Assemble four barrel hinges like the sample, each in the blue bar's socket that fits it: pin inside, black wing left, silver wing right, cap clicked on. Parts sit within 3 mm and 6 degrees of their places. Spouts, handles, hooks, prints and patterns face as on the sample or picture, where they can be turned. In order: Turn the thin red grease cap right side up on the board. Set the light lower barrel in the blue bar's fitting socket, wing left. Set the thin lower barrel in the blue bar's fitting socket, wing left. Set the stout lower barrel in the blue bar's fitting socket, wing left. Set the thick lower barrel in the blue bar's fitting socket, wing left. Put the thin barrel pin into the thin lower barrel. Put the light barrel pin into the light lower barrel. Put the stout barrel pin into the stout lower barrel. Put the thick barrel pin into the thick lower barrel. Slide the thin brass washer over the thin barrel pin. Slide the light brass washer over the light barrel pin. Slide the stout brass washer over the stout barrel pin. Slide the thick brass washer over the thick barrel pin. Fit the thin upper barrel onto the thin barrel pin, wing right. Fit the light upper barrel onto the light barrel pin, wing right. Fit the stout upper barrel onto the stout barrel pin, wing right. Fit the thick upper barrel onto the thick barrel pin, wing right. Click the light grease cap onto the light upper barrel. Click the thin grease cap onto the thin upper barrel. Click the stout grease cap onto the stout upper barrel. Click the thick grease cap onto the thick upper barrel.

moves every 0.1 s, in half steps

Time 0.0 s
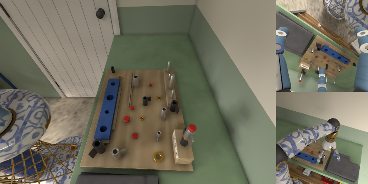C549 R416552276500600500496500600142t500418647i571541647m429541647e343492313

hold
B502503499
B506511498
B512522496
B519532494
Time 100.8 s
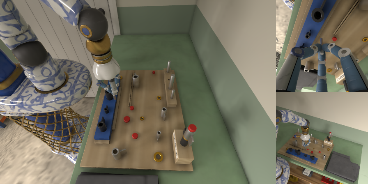C549 R468601341501600501600499496003t500491646i507504647m490505646e404494362

R428512456498500501500
R455518472
R480514487
R492506496t500512493i484490489m517492489
Rt500510495i487492492m514494492
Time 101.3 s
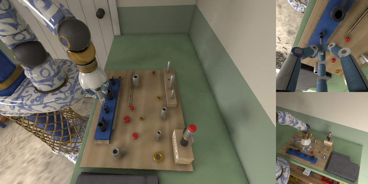C549 R459604336501600500600499496003t500491646i507504647m490505646e400493364

hold
R502502499
R502514499499500498500m514493492
R502524499497500495500
R500526500
R500524500
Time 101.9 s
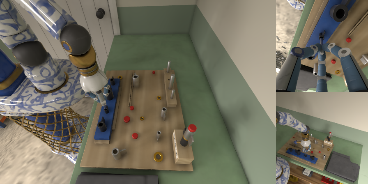C549 R460608335503600499600497496003t500491646i507504647m490505646e401494363

R500528500
R500532500
R500534500
R500530500
R500520500
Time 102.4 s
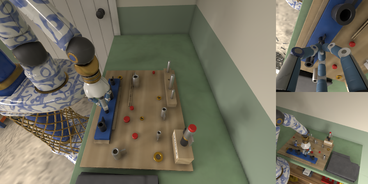C549 R460616335502600499600498496003t500491646i507504647m490505646e405495358

hold
Rt500511494i486491491m515493491
Rt500512493i484490489m517492489
Rt500510495i487492492m513493492
R500500500t500503499i495497498m505498498
Rt500499500i501500500m499500500
R500500500t500499500i501501500m499501500
Rt500498500i502501500m499501500
Rt500498500i502501500m498501500
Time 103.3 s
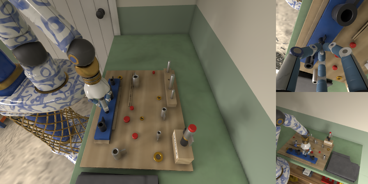C549 R460616335503600499600497496008t500489647i509506647m488507647e405496358

R500496500t500494500i506504500m495503500
R500476500t500489500i510506500m491506500
R506456501t500489500i510506500
R534446508m495503500
R569450514
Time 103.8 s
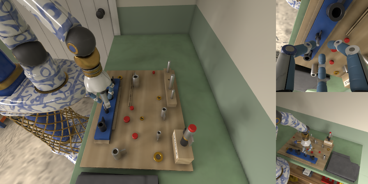C549 R464608337503600498600497496031t500477647i520512647m480512647e403494361

R597468520e541516468
R610486521501500502500
R614496520i500500499
R615500525
R615500525500498500500
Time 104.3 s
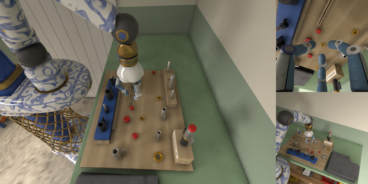C549 R493604343501600499600499496031t500476647i520512646m479512647e419502352

R614502523
R615502522502500499500
R614502523
R614504523500500500500
R608508522
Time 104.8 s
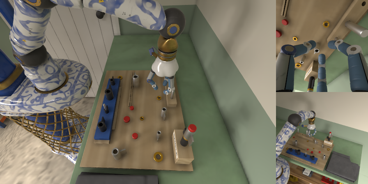C549 R523605349499600500600501496032t500476647i520512646m479512647e443518350

R586514517
R555518511
R527512504501500497500
hold
hold
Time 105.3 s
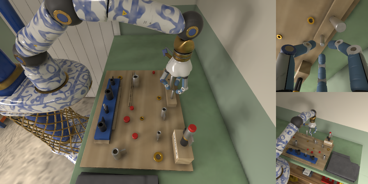C549 R533608351500600500600500496032t500476647i520512646m479512647e454529352

hold
hold
R500500500
R500504500t500506500i497498500m504498500
R501514502
R501524502t500506500i497498500m504498500
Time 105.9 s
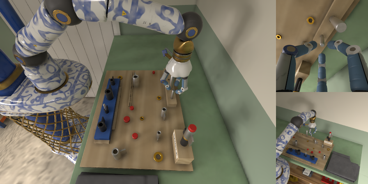C549 R533609351500600500600500496026t500480647i519511646m482511647e454529352

R501532502t500506500i496498500m504497500
R500530500t500506500i496498500m504497500
R500522500t500506500i496498500m504497500
R500512500t500506500i496497500m505498500
Rt500506500i496497500m505498500
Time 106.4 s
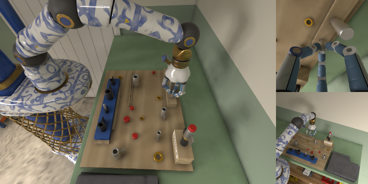C549 R533615351500600500600500496012t500489647i514508646m487507647e455531351

Rt500504500i496497500m505498500
R500500500t500502499i499499500m502499499
Rt500507496i492496496m508495495
Rt500513493i485492491m515491490
Rt500516491i481489487m519489487
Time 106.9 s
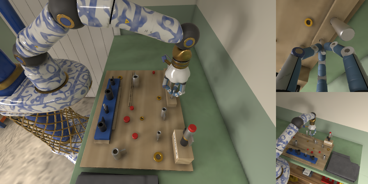C549 R533616351500600500600500496006t500492647i511507646m490506646e455531351

R500488500
R500470500i482490488
R497446502
R492424503t500514492
R472418512e465456502
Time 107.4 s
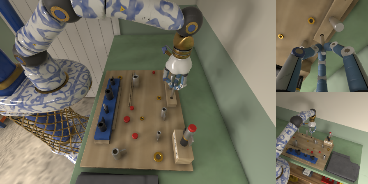C549 R532603352500600500600500496005t500492646i511506646m490506646e453527352

R439430524
R411450532
R396472538
R392490540
R391498541
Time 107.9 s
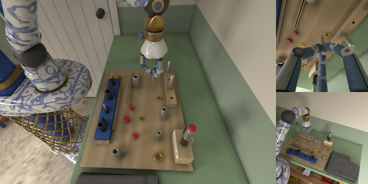C549 R508594361501600500600499496005t500492646i511506646m490506646e433508356

R389500542
R389500542
R391498541
R389498542
R390502544
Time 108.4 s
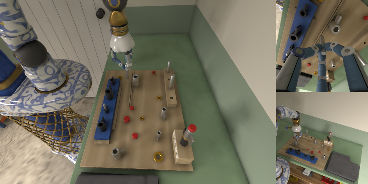C549 R479594371501600500600499496005t500492646i511506646m490506646e409495367

R392504543
R406510536
R433516525
R459516515
hold
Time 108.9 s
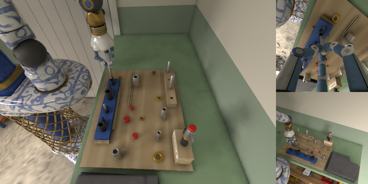C549 R461598378500600500600500496005t500492646i511506646m490506646e392492377

hold
hold
R498512497501500497500
R496522493498500494500
R497526495
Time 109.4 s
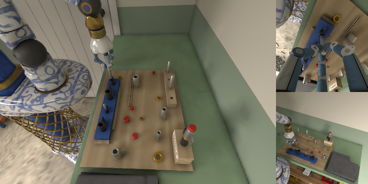C549 R461601377503600499600497496005t500492646i511506646m490506646e392492377

R499522498501500497500
R500522500
R500524500
R500532500
R500536500
